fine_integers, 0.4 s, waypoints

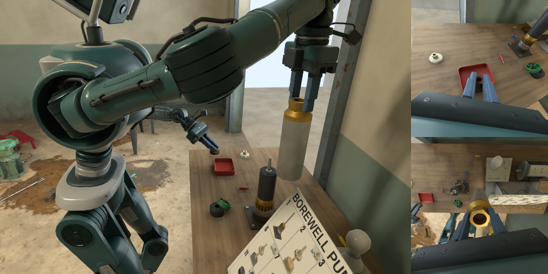R 509 -209 451, 0 0 -100, 25 -97 0, 40. L 372 254 96, 71 -40 -58, -48 -87 1, 16. Base. Camera 268 -746 633, 6 90 -44, 100 -6 1
50870,-20862,45108,31150,3998,-76,3986,37179,25431,9633,25133,-6425,13011,1589,0,0,0

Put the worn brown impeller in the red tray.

50791,-20831,45442,31145,3998,-65,44,37337,25569,8833,25227,-6253,13057,0,10,-10,-6
